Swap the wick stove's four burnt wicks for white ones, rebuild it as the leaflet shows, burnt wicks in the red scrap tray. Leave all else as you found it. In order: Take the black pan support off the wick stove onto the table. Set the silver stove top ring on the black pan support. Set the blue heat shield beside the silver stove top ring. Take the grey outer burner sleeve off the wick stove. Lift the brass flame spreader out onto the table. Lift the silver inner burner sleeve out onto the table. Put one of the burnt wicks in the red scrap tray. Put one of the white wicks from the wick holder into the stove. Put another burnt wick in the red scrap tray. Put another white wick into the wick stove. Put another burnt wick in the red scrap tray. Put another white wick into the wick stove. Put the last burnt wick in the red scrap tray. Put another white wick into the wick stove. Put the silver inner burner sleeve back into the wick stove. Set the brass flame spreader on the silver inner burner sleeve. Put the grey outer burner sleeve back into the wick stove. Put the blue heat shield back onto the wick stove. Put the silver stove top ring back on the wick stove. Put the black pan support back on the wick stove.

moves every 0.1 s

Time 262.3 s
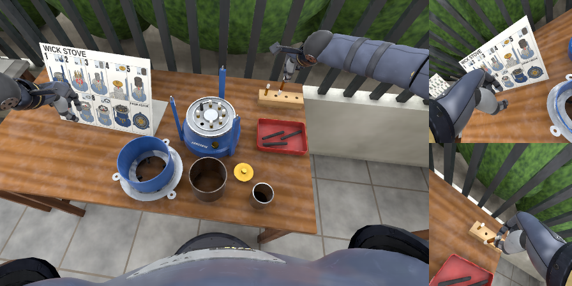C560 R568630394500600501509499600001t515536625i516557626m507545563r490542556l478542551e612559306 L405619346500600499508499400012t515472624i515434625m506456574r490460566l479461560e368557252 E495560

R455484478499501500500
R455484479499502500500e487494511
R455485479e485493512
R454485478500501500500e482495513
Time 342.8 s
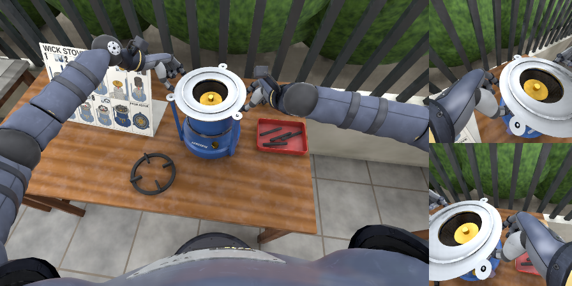C560 R528623359444582515527501596032t515514624i515579626m506543574r490540566l479539559e620575292 L476623378552582476460499408032t515485624i515421625m507456574r490460566l478461560e408587295 E495560

R499508499 L500507500
Rt501500501 L501503499i501500501
L500501499t501500501i500500501
hold
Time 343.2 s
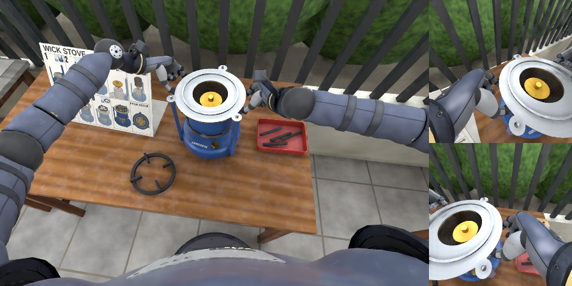C560 R527625359444581515527501596032t516514625i515579626m506543574r490540566l479539559e620576293 L476625378552582476460499408032t516485624i515420626m507456574r490460566l478461560e408587295 E495560

R500500500
Lt499500500
Rt500500499 Li500500499
R501500500 L499499501t499500499
R505500499t499500499i500500499 L496500502
R508500498t499500500 L493500503
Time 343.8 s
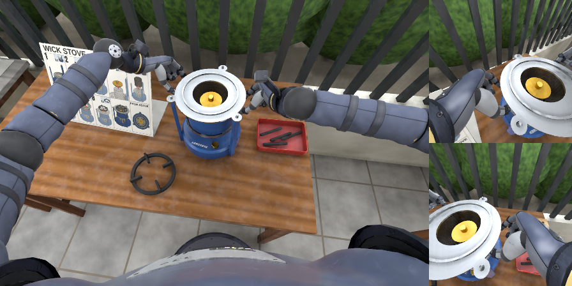C560 R529625359444582515527501596032t515514624i515579625m506543574r490540566l479539559e620575292 L475625379552582476460499408032t515485624i515421625m507456574r490460566l478461560e409587295 E495560

R510499497 L490500504
R510499497 L490499504
R506500498
Ri500500501
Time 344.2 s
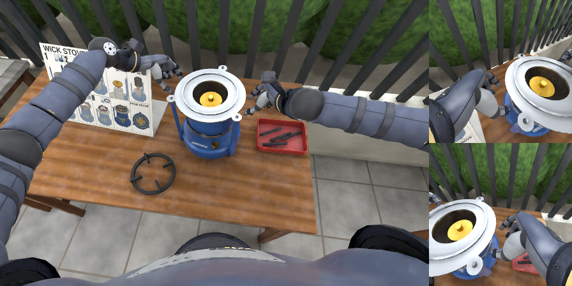C560 R532625358444581515527501596032t515514624i515579625m506543574r490540566l479539559e623574289 L472625380552582476460499408032t515485624i515421625m507456574r490460566l478461560e408587295 E495560

hold
hold
R500490500 L500490500
R500479500500500499500 L500478500500501500500t500503500i500497500e494488503
R503472500500500497500 L499470498501502501500
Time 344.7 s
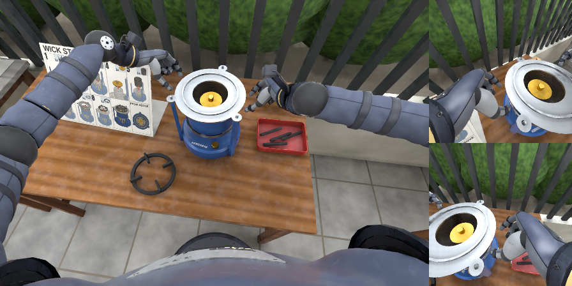C560 R532619358445582515527501596032t515514624i515579626m506543574r490540566l479539559e623572290 L472619380551582476459499409034t515487624i515420625m507456574r490460566l478461560e407585296 E495560

R506470500499500494500 L497470493502504502500
R516476500497500489500 L491484484504506504500
R526485501496500485500 L485501474505508506500
R532494501495500483500e506482499 L479517469506510506500
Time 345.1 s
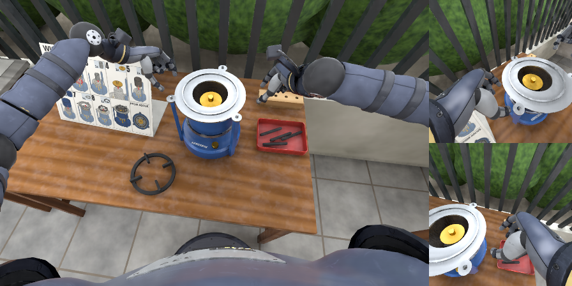C560 R539611358457590512528500596032t515514624i515579626m506543574r490540566l479539559e625566291 L468614373545587477452501412036t515488624i515418625m507456574r490460566l478461560e400582292 E495560

R534499501495500483500e506483498 L475526468507511507500
R534502502495499483500 L473531469507511507500
R533505502495499483500 L475533469507512507500
R531510501496500484500 L482535468507512508500
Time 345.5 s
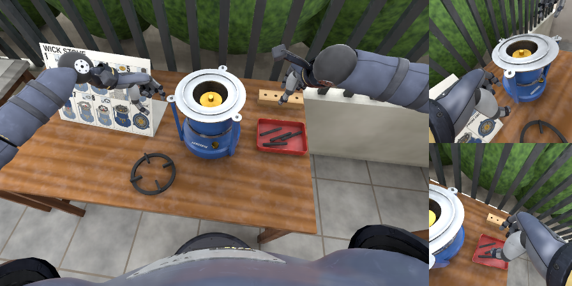C560 R556613359484599504527501596032t515514624i515579626m506543574r490540566l479539559e627560290 L456629359530594481436505423036t515488624i515418625m507456574r490460566l478461560e391586281 E495560

R528513501496500485500 L489537466507512508500
R519514501497500487500 L499537465507513508500
R509513501498500491500 L507538465508512508500
R502509500499500495500 L513538466508512508500
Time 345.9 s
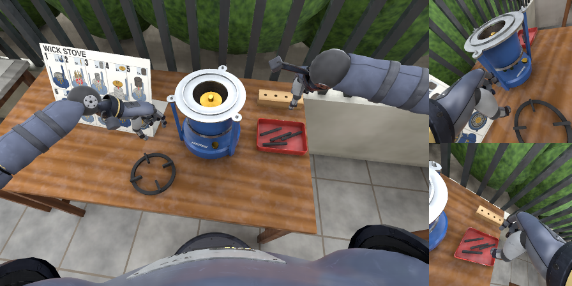C560 R564618359499600500527500596032t515514624i515579626m506543574r490540566l479539559e626561291 L455643346517598487424504435036t515488624i515418625m507456574r490460566l478461560e387589271 E495560

L516538467507511508500e499508488
R500500500 L516540470507511507500
L513540475507511507500
L509534483505509506500
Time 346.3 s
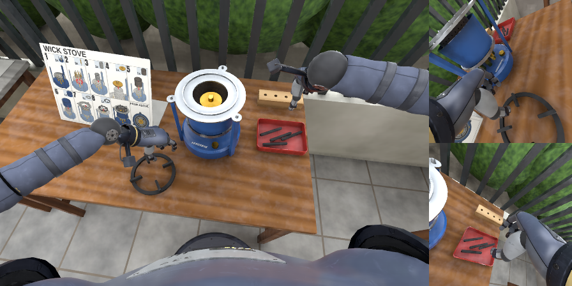C560 R564619359501600500527500596032t515514624i515579626m506543574r490540566l479539559e625561292 L461662333503600497413501450036t515488624i515418625m507456574r490460566l478461560e387594266 E495560

L504525491504506504500
L501514497502503502500
L500505499501501501500
hold
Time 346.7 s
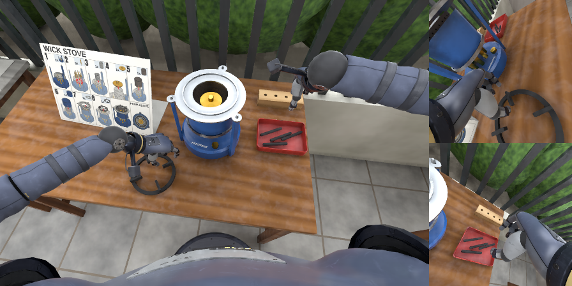C560 R564619359500600500527500596032t515514624i515579626m506543574r490540566l479539559e625561291 L462667331500600500411500454036t515488624i515418625m507456574r490460566l478461560e389597265 E495560

hold
hold
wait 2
L499507500
L499514500
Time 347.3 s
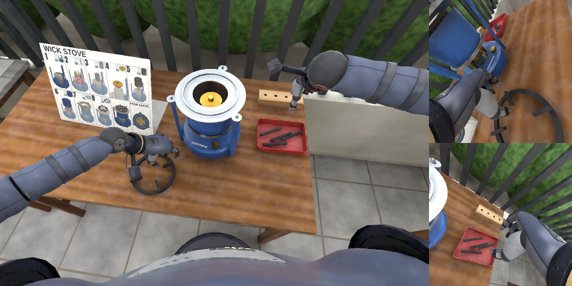C560 R564619359500600500527500596032t515514624i515579626m506543574r490540566l479539559e625561292 L461669331500600500411500454036t515488624i515418625m507456574r490460566l478461560e389597265 E495560

L500517500
L500515500t500495500i500504500
L499513499t500494500i500505500
L500509499i500505500
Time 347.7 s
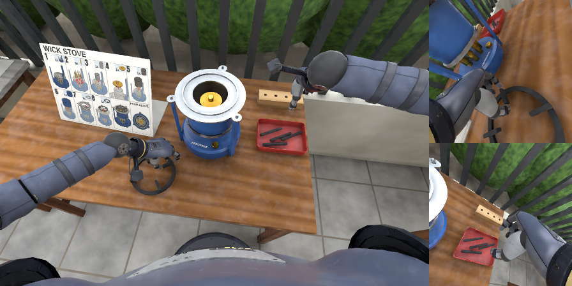C560 R564619359500600500527500596032t515514624i515579626m506543574r490540566l479539559e625561291 L461675331500600500411500454030t515484624i515422625m507456574r490460566l478461560e391599265 E495560

L500505500t500496500i500505500
Lt500497500i500504500
Lt500497500i500504500
Lt500501500i500504500
Li500504500
Lt500499500i500501500
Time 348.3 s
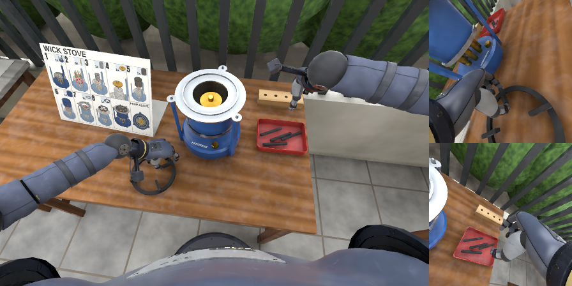C560 R564619359500600500527500596032t515514624i515579626m506543574r490540566l479539559e625561291 L461676331500600500411500454026t515483624i515427625m507456574r490460566l478461560e392600265 E495560

Lt501487498i501511498m500500498r500500498l500500499
Lt502475495i503522494m500500497r500500497l501500497
Lt503468491i504529490m500500497
Lm500500497r500500497
Lt503468490i504530489m500500497r500500497l501500498
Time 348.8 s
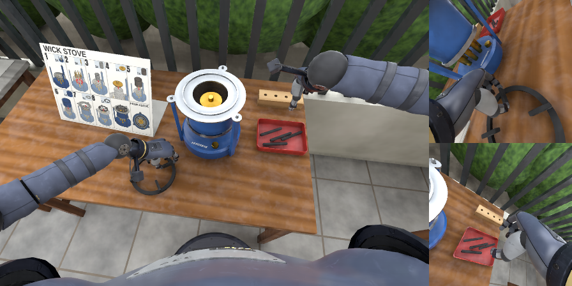C560 R564619359500600500527500596032t515514624i515579626m506543574r490540566l479539559e625561291 L461676331500600500411500454022t515480624i515429625m507456571r490460563l479461557e392600265 E495560

Lm500500497l501500498
L501498500m500500497r500500497l500500498
L500490500m500500497l500500498
L500479500
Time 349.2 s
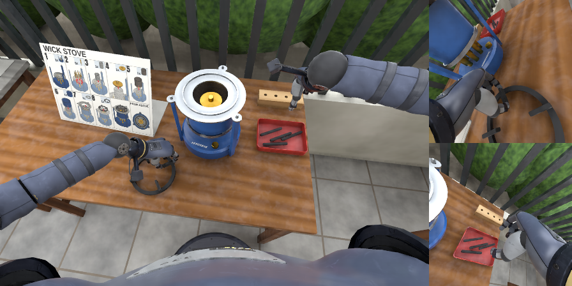C560 R564619359500600500527500596032t515514624i515579626m506543574r490540566l479539559e625561291 L461674331500600500411500454022t515480624i515429625m507456567r490460560l479461554e391599265 E495560

L500465501m500500497r500499497l500499498
L501453501
L503446502499500501500
L504445503t502468490m500499498r500499499l500499499
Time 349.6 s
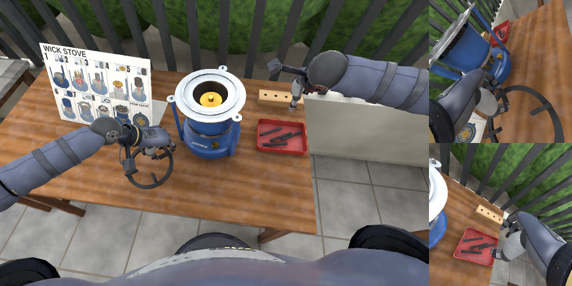C560 R564619359500600500527500596032t515514624i515579626m506543574r490540566l479539559e625561291 L462657332500600500411500454023t515480625i515429625m507456565r490459557l479460552e387593265 E495560

L506444505499501502500
L508445507e497481518
L511445509499501501500r499499499l500499499
L514447511
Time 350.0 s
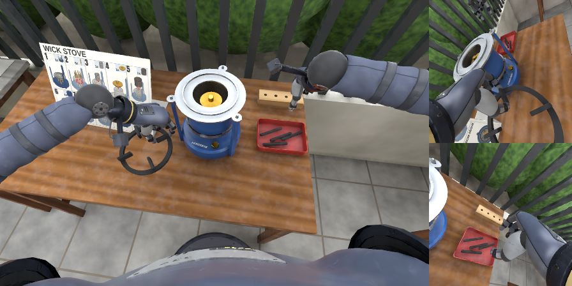C560 R564619359501600500527500596032t515514624i515579626m506543574r490540566l479539559e625561291 L466631335499600500411499455023t515480625i515429625m507455563r490458557l478458551e385586272 E495560

L519449514499501501500
L523453517499501502500
L527458521
L531463524
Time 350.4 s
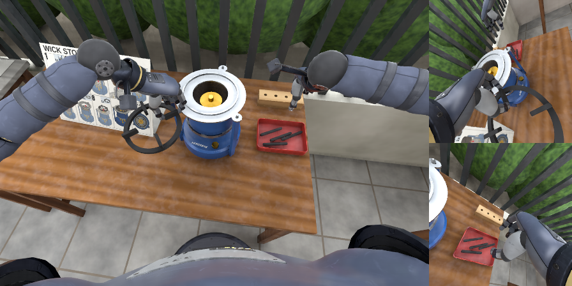C560 R564619359501600500527500596032t515514624i515579626m506543574r490540566l479539559e625561291 L475614342498600499410498456023t515480625i515429625m507455563r490458556l478458551e392581285 E495560

L534470527499501502500
L537476529
L541482531
L543486532500500501500
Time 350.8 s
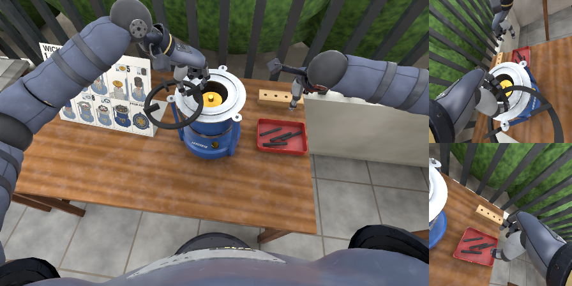C560 R564619359501600500527500596032t515514624i515579626m506543574r490540566l479539559e625561291 L490604354497600498410496456023t515480625i515429625m507455563r490458556l478458551e409577300 E495560

L543491533
L543495533500501501500
L541502531500501502500
L537509528
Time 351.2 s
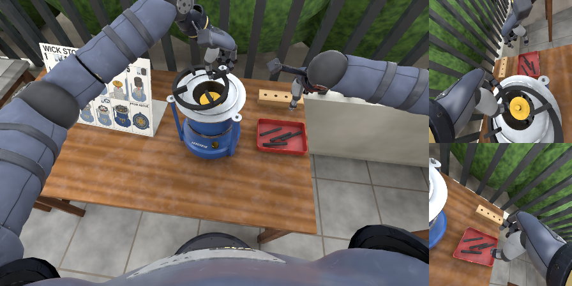C560 R564619359501600500527500596032t515514624i515579626m506543574r490540566l479539559e625561291 L511603369495600497410494458023t515480625i515429625m507455563r490458556l478458551e430572311 E495560

L525516519
L512518510e515502501
L503512503e504501500
L499504500
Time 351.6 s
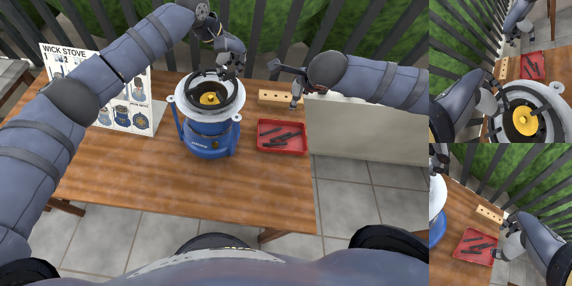C560 R564619359500600500527500596032t515514624i515579626m506543574r490540566l479539559e625561291 L516609373495600497410495457023t515480625i515429625m507455563r490458556l478458551e439572312 E495560

Lt501468490r500499499
hold
L500498500
hold
